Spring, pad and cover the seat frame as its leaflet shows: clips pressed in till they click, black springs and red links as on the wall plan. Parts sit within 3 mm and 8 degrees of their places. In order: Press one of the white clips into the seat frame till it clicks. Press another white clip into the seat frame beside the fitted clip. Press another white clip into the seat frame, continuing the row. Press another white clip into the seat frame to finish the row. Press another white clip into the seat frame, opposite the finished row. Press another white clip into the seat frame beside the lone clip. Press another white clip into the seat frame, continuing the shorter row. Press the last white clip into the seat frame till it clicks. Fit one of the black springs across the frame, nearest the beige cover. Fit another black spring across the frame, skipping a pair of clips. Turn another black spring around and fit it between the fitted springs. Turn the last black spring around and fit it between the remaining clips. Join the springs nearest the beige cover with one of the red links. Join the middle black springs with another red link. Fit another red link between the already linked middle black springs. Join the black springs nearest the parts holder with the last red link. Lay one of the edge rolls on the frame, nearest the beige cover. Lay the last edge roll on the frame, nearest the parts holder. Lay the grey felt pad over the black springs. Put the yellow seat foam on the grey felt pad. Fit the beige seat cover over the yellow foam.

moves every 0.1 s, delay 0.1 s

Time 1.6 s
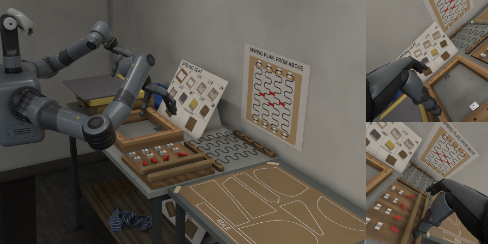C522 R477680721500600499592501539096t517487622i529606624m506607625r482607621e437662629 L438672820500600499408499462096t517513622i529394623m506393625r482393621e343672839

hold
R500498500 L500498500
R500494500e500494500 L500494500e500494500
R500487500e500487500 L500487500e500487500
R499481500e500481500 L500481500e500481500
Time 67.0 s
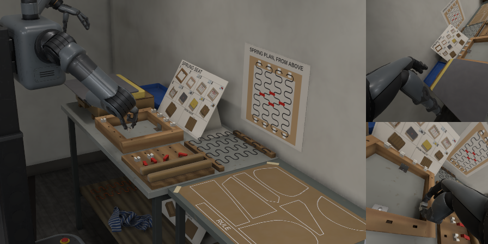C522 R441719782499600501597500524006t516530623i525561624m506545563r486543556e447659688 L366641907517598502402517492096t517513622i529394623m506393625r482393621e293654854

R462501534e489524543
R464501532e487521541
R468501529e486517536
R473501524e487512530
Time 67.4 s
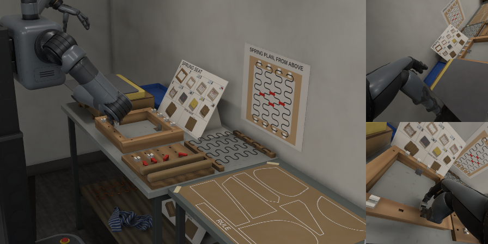C522 R425720796499600501597501524006t516530623i525561624m506545563r486543556e442669706 L366641907517598502402517492096t517513622i529394623m506393625r482393621e293654854

R478501520
R485501513
hold
hold
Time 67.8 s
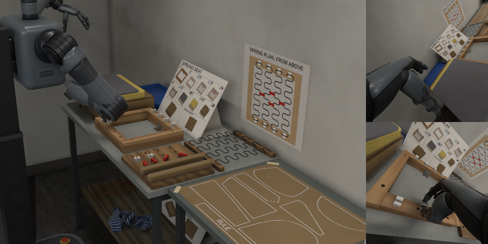C522 R417720804499600501597501524006t516530623i525561624m506545563r486543556e436674717 L366641907517598502402518492096t517513622i529394623m506393625r482393621e293654854

R501500499
hold
hold
R500502501499501499500t507524491
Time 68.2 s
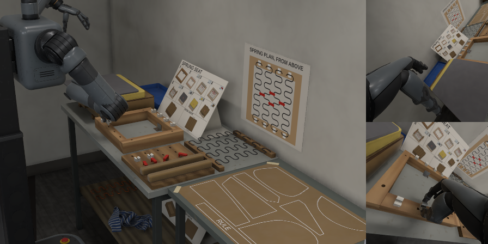C522 R417720803499600501597501524006t516530623i525561624m506545563r486543556e436674717 L366641907517598502402517492096t517513622i529394623m506393625r482393621e293654854

R501504501499502498500
R501505500
R500506500
R500506500
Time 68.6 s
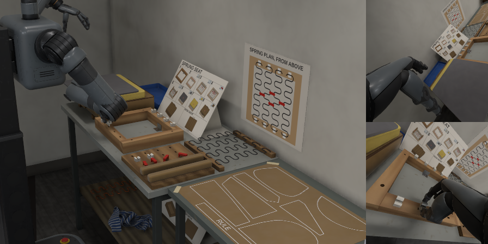C522 R417722804501600500597499523007t516530623i525561624m506545563r486543556e436674718 L366641907517598502402518492096t517513622i529394623m506393625r482393621e293654854

R500505500
hold
hold
hold
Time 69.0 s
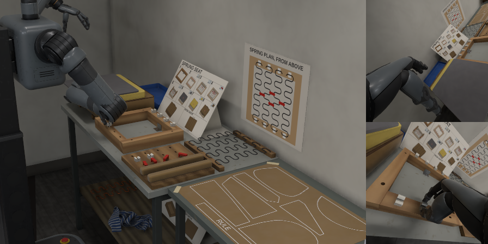C522 R417724804501600500597499523007t517530623i525561624m506545563r486543556e435674718 L366641907517598502402518492096t517513622i529394623m506393625r482393621e293654854

R500503500500504500500t507526490i498474487
R499506501500508499500
R499508501i498473487
R500508501500502500500
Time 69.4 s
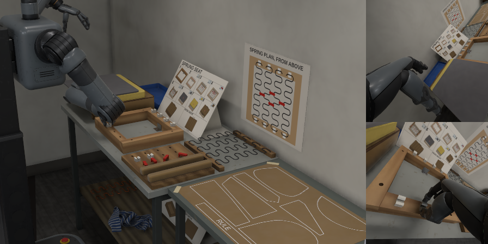C522 R417725804501600500599499516007t517530623i525561624m506545563r486543556e433676719 L366641907517598502402518492096t517513622i529394623m506393625r482393621e293654854

R501510500
R501512500
Rt504526490i498474487
R500511500
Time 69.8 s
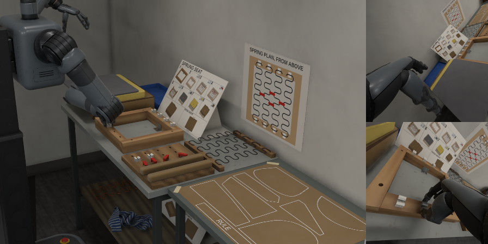C522 R417726804501600501599498515006t516530622i525560624m506545563r486543556e432676719 L366641907518598502402518492096t517513622i529394623m506393625r482393621e293654854

hold
hold
R500504499t504520494i498481492e503498502
R500499499t501507499i499493498
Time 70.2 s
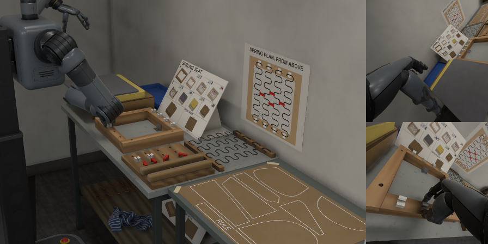C522 R417726804501600501599499514006t514530622i525560624m506545563r486543556e432676719 L366641907518598502402518492096t517513622i529394623m506393625r482393621e293654853

R500498500t500499500i500500499
R500497500t500499500i500501500
R501488498t500499500i500501500
R504479494t500498500i500501500
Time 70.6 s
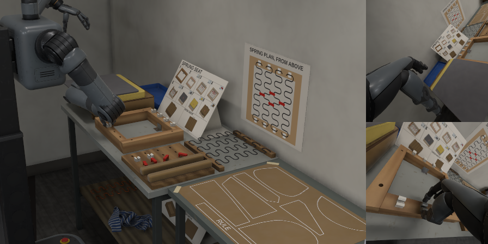C522 R417724804501600500599499515010t514528623i525562624m506545563r486543556e433676719 L366641907517598502402518492096t517513622i529394623m506393625r482393621e293654854

R514480482500499500500t501495500i501506500m500500502r500499502
R524488470t502494500i501508500m500499506r500499505e518488466
R529495462500498501500t502495501i501507501m500498507r500498506e519484457
R531498460i500504501m500499507r500498506e516481452
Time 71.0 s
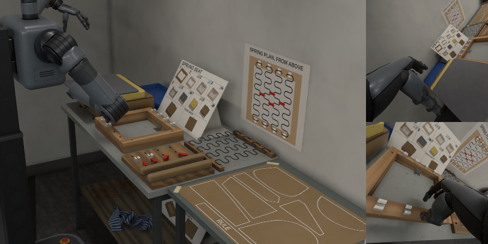C522 R424718795501600500599499516017t515523623i525569624m506544567r487542560e438673711 L366641908518598502402518492096t517513622i529394623m506393625r482393621e293654854

R531500459500499500500i500502501m500500506r500499505e513477451
R531500459500499500500t501500500i500501500e511472451
R531500460500498500500t501500500r500500502e507468452
R532500460500498500500e504465453
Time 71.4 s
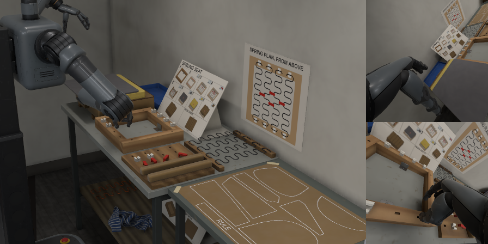C522 R438718777500600500598500519020t516521624i526571625m506543574r487540566e444663690 L366641907518598502402518492096t517513622i529394623m506393625r482393621e293655854

R532500459r500500501e501462456
R531500459500499501500e498459459
R532499460e496455462
R531500460500498500500e494454468
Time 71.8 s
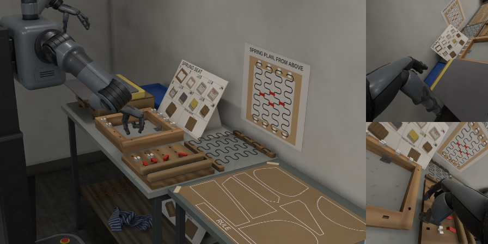C522 R452718760499600500598500521020t517521624i526572625m506543574r487540567e445646671 L366641907517598502402518492096t517513622i529394623m506393625r482393621e293654854

R531500461e493455474
R529501463500499500500
R524505469m500500501
R517512477501499500500
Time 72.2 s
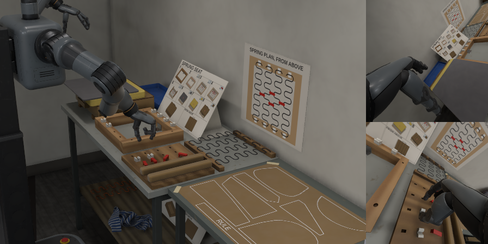C522 R465718744500600500597500523021t517521624i526572625m506543574r487540567e442627659 L366641907517598502402518492096t517513622i529394623m506393625r482393621e293654854

R511516487
R505517494500500500500
R501511499
hold
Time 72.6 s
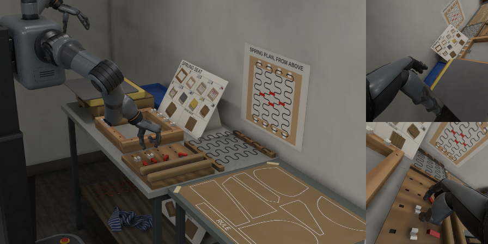C522 R469725739499600501597501524021t517521624i526572625m506543575r487540567e440625657 L366641907517598502402518492096t517513622i529394623m506393625r482393621e293654854

hold
hold
R500506500t500505500i500495500
R500513500
R500516500t500505500i500495500
